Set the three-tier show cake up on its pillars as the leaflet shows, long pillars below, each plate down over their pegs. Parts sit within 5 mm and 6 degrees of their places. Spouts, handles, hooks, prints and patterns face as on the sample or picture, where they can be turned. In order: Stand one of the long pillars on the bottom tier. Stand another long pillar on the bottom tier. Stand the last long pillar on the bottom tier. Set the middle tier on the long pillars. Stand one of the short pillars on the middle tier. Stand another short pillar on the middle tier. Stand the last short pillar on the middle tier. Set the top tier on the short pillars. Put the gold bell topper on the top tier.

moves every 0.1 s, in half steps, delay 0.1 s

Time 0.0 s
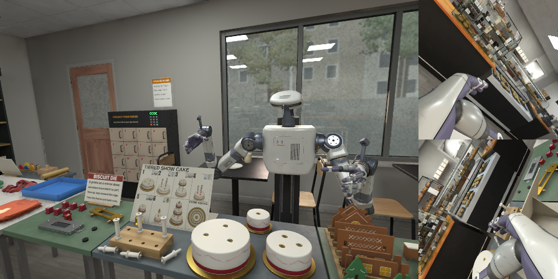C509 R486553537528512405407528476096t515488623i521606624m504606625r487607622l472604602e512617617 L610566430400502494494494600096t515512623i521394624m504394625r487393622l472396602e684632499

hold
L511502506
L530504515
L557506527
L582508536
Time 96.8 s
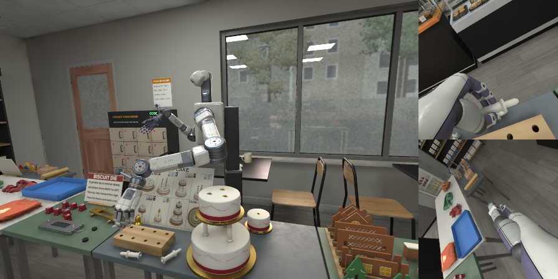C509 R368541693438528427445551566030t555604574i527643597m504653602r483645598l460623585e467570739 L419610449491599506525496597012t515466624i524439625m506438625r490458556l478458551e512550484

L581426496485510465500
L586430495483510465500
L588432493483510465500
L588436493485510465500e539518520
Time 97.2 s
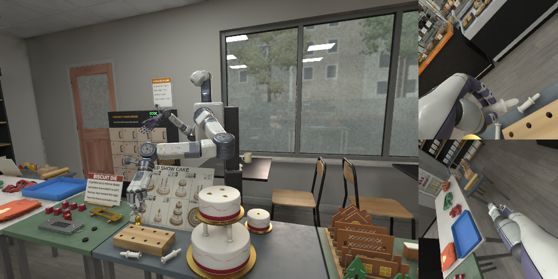C509 R368541693438528427445551566030t555604574i527643597m504653602r483645598l460623585e467570739 L437595448515599494532501595012t515466624i524439625m506438625r490458556l478458551e521548486

L590438495485508463500e537528524
L592440495485508463500e539518522
L592440495485510465500e541510522
L592440495483510465500e541516526
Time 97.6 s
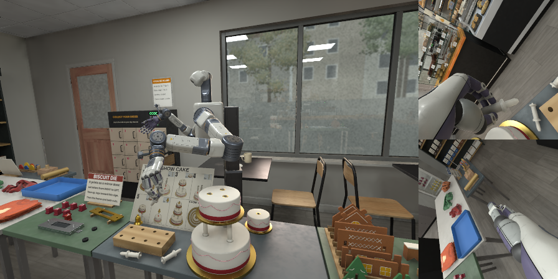C509 R367541693438528427445551566030t555604574i527643597m504653602r483645598l460623585e467570739 L457581446538590481539503592012t515466624i524439625m506438625r490458556l478458551e530552490

L592444495483508465500e538522530
L588450495483508465500e537526534
L585458496483510465500e537532540
L581466498483510465500i498508497r500499500e534540545
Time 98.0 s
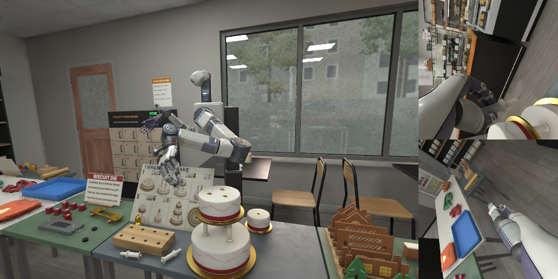C509 R368541693438528427445551566030t555604574i527643597m504653602r483645598l460623585e467570739 L477569445557575466547504588012t515466624i524439625m506438625r490458556l478458551e538558498

L579472500483510465500e535536548
L577478499483508465500e541530553
L573484499483508467500e542528559
L565492499484508471500e537532562
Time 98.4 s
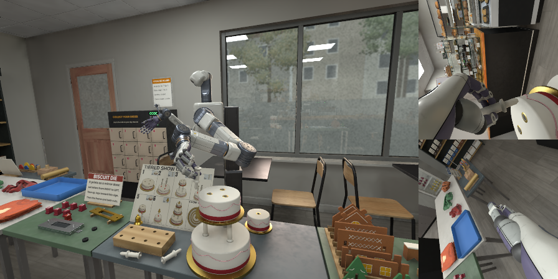C509 R368541693438528427445551566030t555604574i527643597m504653602r483645598l460623585e467570739 L494564444570554454553503585012t515466624i523440625m506439625r490457556l478458551e546565509

L545512499489506480500e522538556
L520528499494504489500e504540543
L504522499e496526524
L500510500
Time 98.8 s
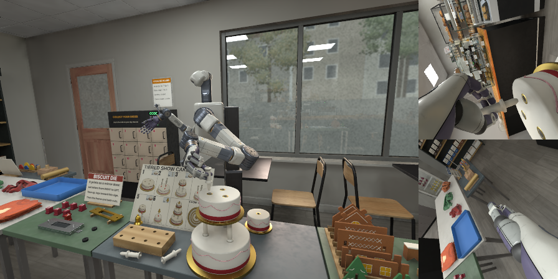C509 R368541693438528427445551566030t555604574i527643597m504653602r483645598l460623585e467570739 L500567444573544449556503583012t515466624i523440625m506439625r490457556l478458551e549572518

L500502500
hold
L500500500
L500504500502500500500
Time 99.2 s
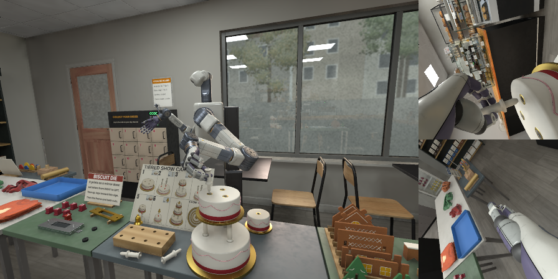C509 R368541693438528427445551566030t555604574i527643597m504653602r483645598l460623585e467570739 L500567444573544449556503583012t515466624i523440625m506439625r490457556l478458551e549572519

L502508498506500501500
L502510498
L502512498504500503500
L500512500
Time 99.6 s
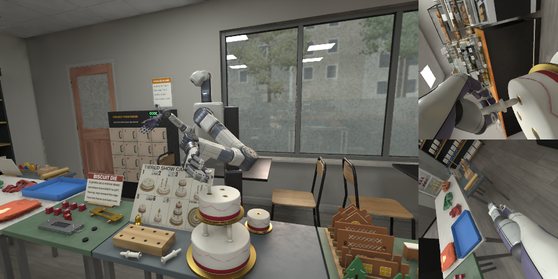C509 R368541693438528427445551566030t555604574i527643597m504653602r483645598l460623585e467570739 L501569443573547450556500583012t515466624i523440625m506439625r490457556l478458551e549573519

L500510500
L500506500
hold
hold
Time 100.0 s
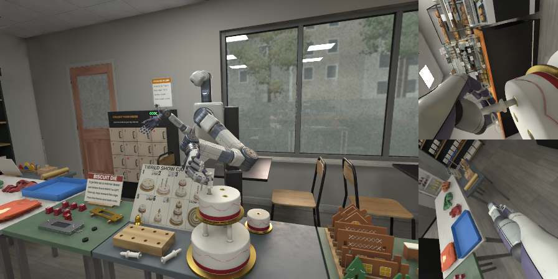C509 R368541693438528427445551566030t555604574i527643597m504653602r483645598l460623585e467570739 L500570443573547450556500583012t515466624i523440625m506439625r490457556l478458551e549573520

L500510500
L500520500
L500524500
L500526500
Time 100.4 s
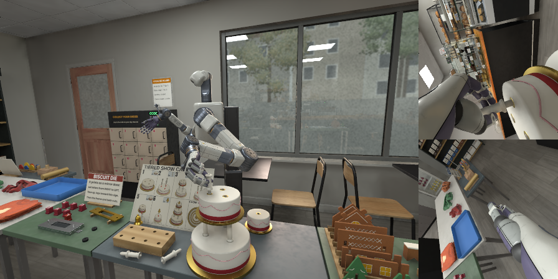C509 R368541693438528427445551566030t555604574i527643597m504653602r483645598l460623585e467570739 L500573443573547450556501583012t515466624i523440625m506439625r490457556l478458551e549574521

L500524500
L502520498
L502516498
L500514500
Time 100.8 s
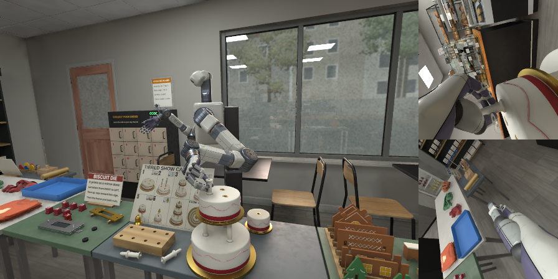C509 R368541693438528427445551566030t555604574i527643597m504653602r483645598l460623585e467570739 L501577443573547450556501583012t514466624i523440625m506439625r490457556l478458551e549575523

L500514500
L502512498
L502504498e503494496
L500496498
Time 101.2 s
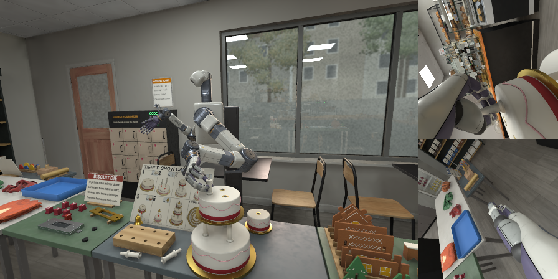C509 R368541693438528427445551566030t555604574i527643597m504653602r483645598l460623585e467570739 L500577443573547450556501583012t513466624i523440625m506439625r490457556l478458551e550575523

hold
L500498500
hold
hold
L499500494
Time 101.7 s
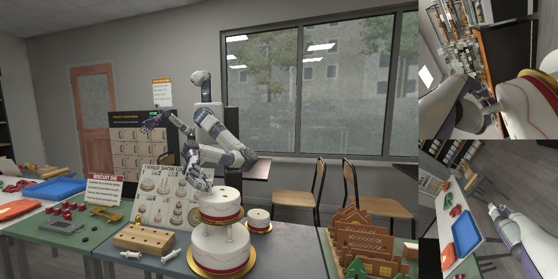C509 R368541693438528427445551566030t555604574i527643597m504653602r483645598l460623585e466570739 L500577443573547450556500583012t514466624i523440625m506439625r490457556l478458551e550575522

L498500490
hold
hold
L501500504
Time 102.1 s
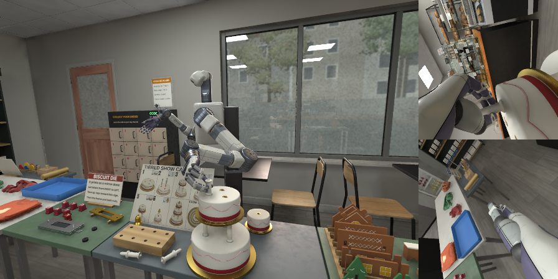C509 R368541693438528427445551566030t555604574i527643597m504653602r483645598l460623585e466570739 L500577442573547450556500583012t514466624i523440625m506439625r490457556l478458551e549575521

L501500506t502489497i499506498m500505498
L501500504t501496499i500502499m500502499
Lt500501500i500499500m500499500
Lt500503500i500497500m500497500
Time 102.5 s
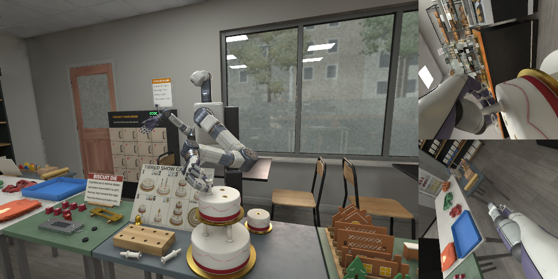C509 R368541693438528427445551566030t555604574i527643597m504653602r483645598l460623585e467570739 L500577443573547450556500583014t514467625i523439625m506438625r490457556l478458551e549575522

Lt500505500i500495500m500495500
Lt501508500i500492500m500492500r500502503l501502503
Lt501506500i500495501m500496501r500503504l500501503
Lr500502506l500501504
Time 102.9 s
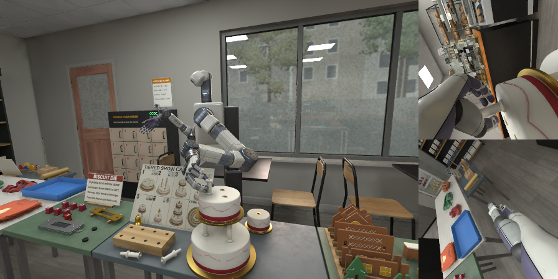C509 R368541693438528427445551566030t555604574i527643597m504653602r483645598l460623585e467570739 L500577443573547450556500583028t515475625i523432625m506431625r490459559l478459553e549575522

Ll500501502
Ll501502504
Lr500500502l501501504
Lr500500502l501501503
